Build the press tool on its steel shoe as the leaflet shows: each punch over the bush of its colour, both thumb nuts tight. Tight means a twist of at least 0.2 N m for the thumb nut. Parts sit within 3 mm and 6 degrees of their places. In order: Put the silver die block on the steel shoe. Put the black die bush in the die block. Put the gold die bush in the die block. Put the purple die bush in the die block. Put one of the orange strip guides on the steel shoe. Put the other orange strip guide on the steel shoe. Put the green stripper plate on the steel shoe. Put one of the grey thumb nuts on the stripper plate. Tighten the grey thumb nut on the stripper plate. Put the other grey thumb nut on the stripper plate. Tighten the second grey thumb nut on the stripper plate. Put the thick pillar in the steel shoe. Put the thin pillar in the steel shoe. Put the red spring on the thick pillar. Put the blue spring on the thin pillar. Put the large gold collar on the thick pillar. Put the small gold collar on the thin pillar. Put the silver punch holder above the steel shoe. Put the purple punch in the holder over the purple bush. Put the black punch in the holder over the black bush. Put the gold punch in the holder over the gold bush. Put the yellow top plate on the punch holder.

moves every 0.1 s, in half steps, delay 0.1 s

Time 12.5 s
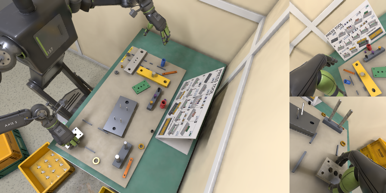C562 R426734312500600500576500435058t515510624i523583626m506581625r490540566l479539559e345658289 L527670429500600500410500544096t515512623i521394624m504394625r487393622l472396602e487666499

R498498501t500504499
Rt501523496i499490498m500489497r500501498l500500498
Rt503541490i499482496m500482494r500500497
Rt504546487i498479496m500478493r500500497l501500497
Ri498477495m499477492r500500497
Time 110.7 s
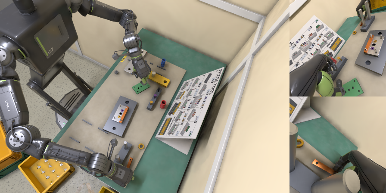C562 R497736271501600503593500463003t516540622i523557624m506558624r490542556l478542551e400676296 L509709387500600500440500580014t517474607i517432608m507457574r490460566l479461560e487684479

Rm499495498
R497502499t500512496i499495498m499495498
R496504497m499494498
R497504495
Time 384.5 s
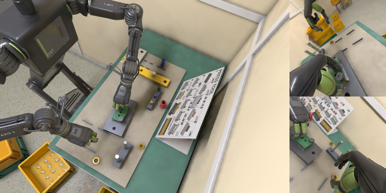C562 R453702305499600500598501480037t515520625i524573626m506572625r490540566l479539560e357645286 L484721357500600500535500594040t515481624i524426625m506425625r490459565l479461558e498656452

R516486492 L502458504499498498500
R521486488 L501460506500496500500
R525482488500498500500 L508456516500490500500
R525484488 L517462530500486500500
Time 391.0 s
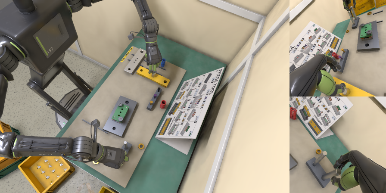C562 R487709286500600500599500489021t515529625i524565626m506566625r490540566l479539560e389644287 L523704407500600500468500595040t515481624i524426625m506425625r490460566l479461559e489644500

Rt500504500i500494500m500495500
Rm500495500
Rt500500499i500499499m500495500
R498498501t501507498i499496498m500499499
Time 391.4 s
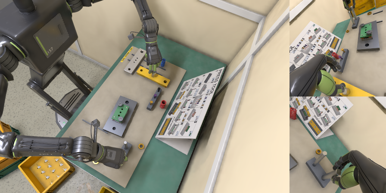C562 R488709286500600500599500489014t515531625i524560626m506561626r490540566l479539560e389644287 L523704407500600500468500595040t515481624i524426625m506425625r490460566l479461559e489644500

Rt502516495i499492497m500496497r500500497l500500498
Rt502519494i498491498m500495497
Rm500494497r500500497l501500497
Rt501516495i498491497m500493497r500500497
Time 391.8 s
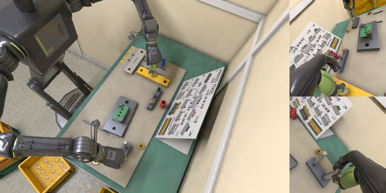C562 R488709286500600500599500489012t515533624i524559626m506561625r490540563l479539558e389644287 L523704407500600500468500595040t515481624i524426625m506425625r490460566l479461559e489644500

Rr500500497l501501497
Rt502517494i498490496r500500497
Rt502518494r500500497l500500498
Rm499492497r500501497l500500498
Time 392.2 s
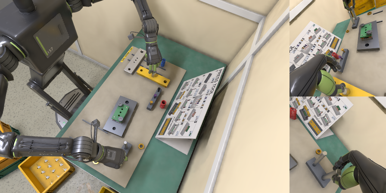C562 R488709286500600500599500489012t515533624i524559625m506561625r490540560l479540555e389644287 L523704407500600500468500595040t515481624i524426625m506425625r490460566l479461559e489644500

Rt502519494l500500498
R498494501r500501498l500501498
R499490503t503520493m500492496r500501498
R499484503i498489496l500501499
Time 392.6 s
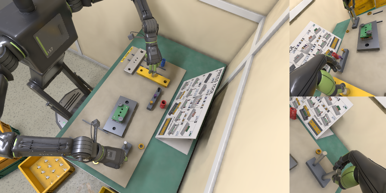C562 R487709286500600500599500489012t514533624i524559625m506560625r490541557l479540552e389644287 L523704407500600500468500595040t515481624i524426625m506425625r490460566l479461559e489644500

R499478503t503522492i498488496m500490496r499501499
R498476501r499502499l500501499
R498474501
R498476501m500490495r500501500
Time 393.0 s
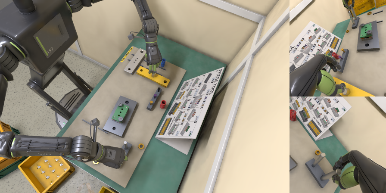C562 R488705286500600500599500489011t515533624i524559626m506560625r490543556l478542551e388643287 L523704407500600500468500595040t515481624i524426625m506425625r490460566l479461559e489644500

R498478501
R498478501
R499476503
R497478504
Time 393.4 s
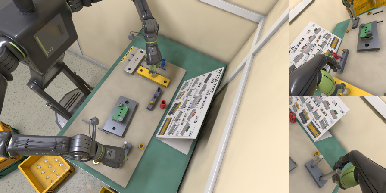C562 R488701285500600500599500489011t515533624i524559626m507560625r490543556l478542551e388642287 L523704407500600500468500595040t515481624i524426625m506425625r490460566l479461559e489644500

R497480504
R497482504
R499486503
R498490501e505492502
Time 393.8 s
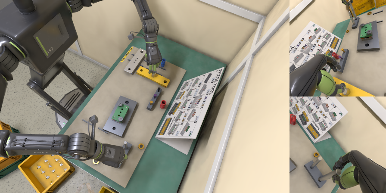C562 R488698286500600500599500489011t515533624i524559626m507560625r490543556l478542551e388640287 L523704407500600500468500595040t515481624i524426625m506425625r490460566l479461559e489644500

Re505492502
hold
hold
R492484506
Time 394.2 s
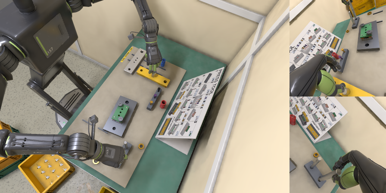C562 R488698286500600500599500489011t515533624i524559626m507560625r490543556l478542551e388639287 L523704407500600500468500595040t515481624i524426625m506425625r490460566l479461559e489644500

R484472512t504522492
R475462517
R470458521
R475462526
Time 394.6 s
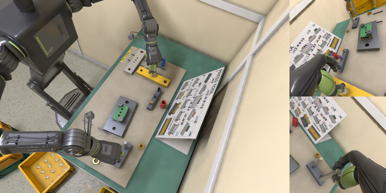C562 R484692288500600500599500489011t515533624i524559626m507560625r490543556l478542551e384638286 L523704407500600500468500595040t515481624i524426625m506425625r490460566l479461559e489644500

R479470530
R483478537
R485482547
R492484555
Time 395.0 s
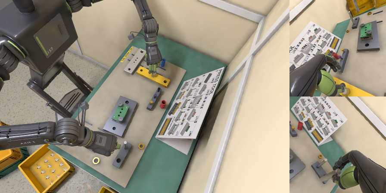C562 R480687295500600500599500489011t515533624i524559626m507560625r490543556l478542551e380636286 L523704407500600500468500595040t515481624i524426625m506425625r490460566l479461559e489644500

R496484560e513484505
R499488561e518484505
R501490560e522488505
R503492556e525490506
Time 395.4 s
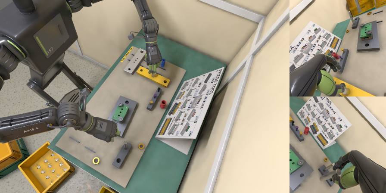C562 R479685308500600500599500489011t515533624i524559626m507560625r490543556l478542551e381633286 L523704407500600500468500595040t515481624i524426625m506425625r490460566l479461559e489644500

R504494554e528490506
R506494553e528490506
R505494555e529492508
R505494555502500499500e531492509 L496498502
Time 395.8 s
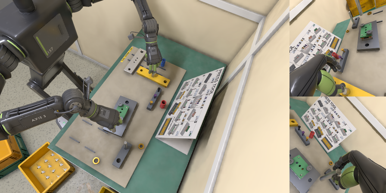C562 R481684320500600500599500489011t515533624i524559626m507560625r490543556l478542551e387631288 L523704407500600500468500595040t515481624i524426625m506425625r490460566l479461559e489644500

R507494555e534490510
R509494554e537490513
R509496554e538492515
R510494553e538490515
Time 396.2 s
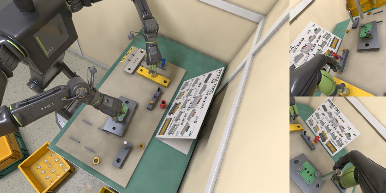C562 R483684331500600501599500489011t515533624i524559626m507560625r490543556l478542551e394629290 L523705407500600500468500595040t515481624i524426625m506425625r490460566l479461559e489644500

R510494553501500497500e539490516
R510496553e538492519
R511498550e541494520
R513496549e542494522
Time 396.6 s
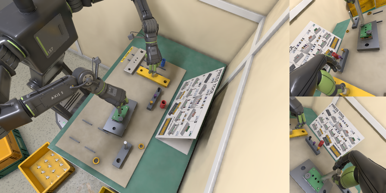C562 R486684343501600501599499489011t515533624i524559626m507560625r490543556l478542551e402627294 L523705407500600500468500595040t515481624i524426625m506425625r490460566l479461559e489644500

R512498552e543494523
R514502556e545496527
R515506557e549498532
R515512553e546502531
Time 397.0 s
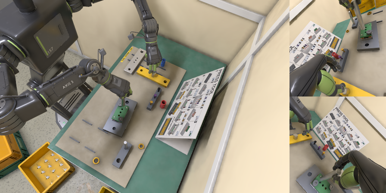C562 R490685355501600501599499489011t515533624i524559626m507560625r490543556l478542551e411626299 L523705407500600500468500595040t515481624i524426625m506425625r490460566l479461559e489644500

R514518547e541508529
R510522533e533512522
R504526522e523516515
R502536513e518520509
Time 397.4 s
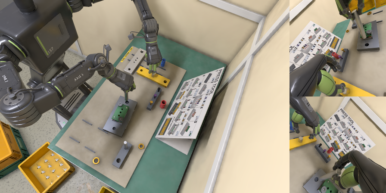C562 R493690364501600501599499489011t515533624i524559626m507560625r490543556l478542551e420627305 L523704407500600500468500595040t515481624i524426625m506425625r490460566l479461559e489644500

R497546508e516528505
R498540505e513526503
R498532501e508520503
R497514499
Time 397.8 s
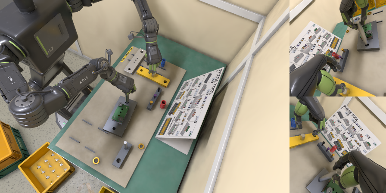C562 R494700366501600501599499489011t515533624i524559626m507560625r490543556l478542551e424632307 L523705407500600500468500595040t515481624i524426625m506425625r490460566l479461559e489644500

hold
hold
R497496499
hold
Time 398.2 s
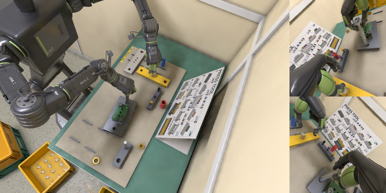C562 R494701366501600501599499489011t515533624i524559626m507560625r490543556l478542551e424633307 L523704407500600500468500595040t515481624i524426625m506425625r490460566l479461559e489644500

hold
L497498499
hold
Rt504522492m499489495
hold
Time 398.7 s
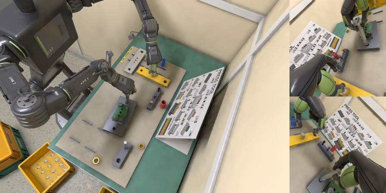C562 R494701366501600501599499489011t515533624i524559626m507560625r490543556l478542551e424633307 L523705407500600500468500595040t515481624i524426625m506425625r490460566l479461559e489644500

R495496498
hold
hold
hold
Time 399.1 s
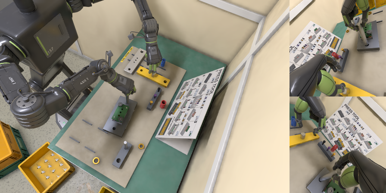C562 R493701366501600501599499489011t516533624i524559626m506560625r490543556l478542551e424633307 L523705407500600500468500595040t515481624i524426625m506425625r490460566l479461559e489644500

R497498499
R497500499
R497502499
R496502500
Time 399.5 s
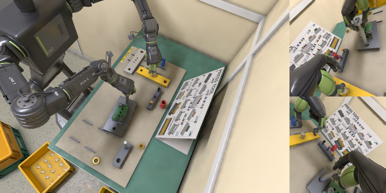C562 R494702366501600501599499489011t516533624i524559626m506560625r490543556l478542551e424634307 L523705407500600500468500595040t515481624i524426625m506425625r490460566l479461559e489644500

R496502500
R496502500
R497502499
R497500499
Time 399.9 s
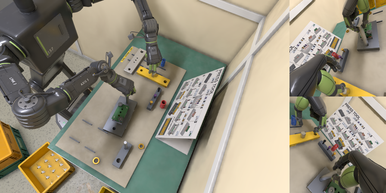C562 R493703366501600501599499489011t516533624i524559626m506560625r490543556l478542551e424635307 L523705407500600500468500595040t515481624i524426625m506425625r490460566l479461559e489644500

R497500499
R496502500t502522492i498489496m499490495
R496504500
R496502502
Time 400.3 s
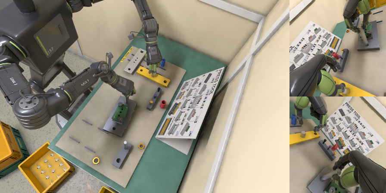C562 R493704366501600501599499489011t516533624i524559626m506560625r490543556l478542551e424635307 L523705407500600500468500595040t515481624i524426625m506425625r490460566l479461559e489644500

R498500501
R497500499
hold
hold
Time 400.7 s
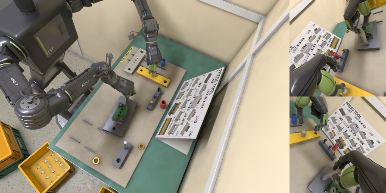C562 R493705366501600501599499489011t516534624i525559626m505560625r490543556l478542551e425636307 L523705407500600500468500595040t515481624i524426625m506425625r490460566l479461559e489644500

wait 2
R497496499t503527488i497486494m500487493
R496498497t503529488i497485494
R496500497t503530487i496484494m500485493
R497502499
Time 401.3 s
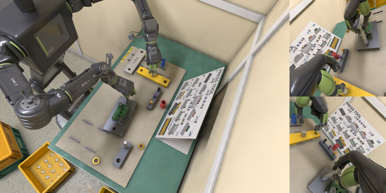C562 R493706366501600501599499489010t516534624i525558625m506560625r490543556l478542551e425636307 L523705407500600500468500595040t515481624i524426625m506425625r490460566l479461559e489644500

R498502501
R496504502m499483491
R496504500
R496502500
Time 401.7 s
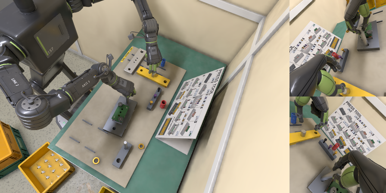C562 R494707366501600501599499489007t514536624i524555625m506561625r490543556l479542551e425637307 L523705407500600500468500595040t515481624i524426625m506425625r490460566l479461559e489644500

R495500498
R495504498
hold
R496506500
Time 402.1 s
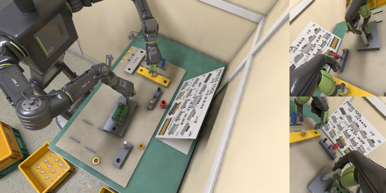C562 R493708366502600501599498489007t514536624i524555625m506561625r490543556l479542551e425638307 L523705407500600500468500595040t515481624i524426625m506425625r490460566l479461559e489644500

R496508500t506527488m499482491
R496508500
hold
Rt507528488i497488495m497481489
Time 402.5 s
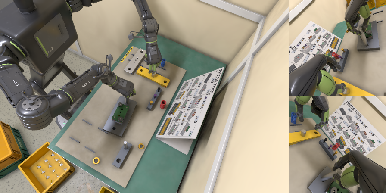C562 R494708366502600501599498489007t513536624i524555625m508561626r490543556l479542551e425638307 L523705407500600500468500595040t515481624i524426625m506425625r490460566l479461559e489644500

hold
R496508497
hold
hold
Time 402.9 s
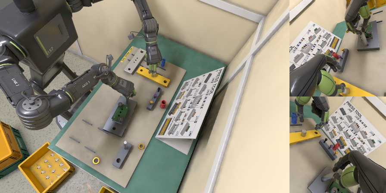C562 R494708366502600501599498489004t514538623i523553624m503561625r490543556l479542551e425638307 L523705407500600500468500595040t515481624i524426625m506425625r490460566l479461559e489644500

R493506499t506523490i498492496m503485492
R493504499t505519492i498493497m503486493
R493502499t503516494i499494498m502487494
R494500501t503514495i499495498m500487494
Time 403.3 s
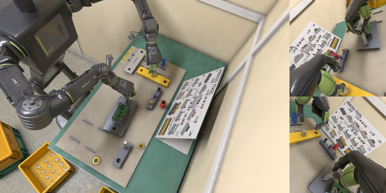C562 R493708366502600501599498489005t516538623i524554624m505562625r490543556l479542551e425638307 L523705407500600500468500595040t515481624i524426625m506425625r490460566l479461559e489644500

R494498501t502513496i499496499
Rt502512496
R496496500t502512496i499497499m500486493
Rt502511496
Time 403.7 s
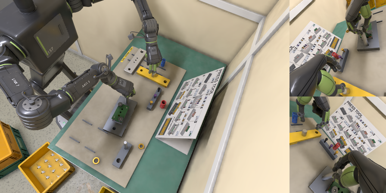C562 R493708367501600501599499489006t516537624i524554625m505561626r490543556l479542551e425638307 L523705407500600500468500595040t515481624i524426625m506425625r490460566l479461559e489644500

Rt501511496
Ri499497499m501487494
Ri499498499m501488494
Rt500511496
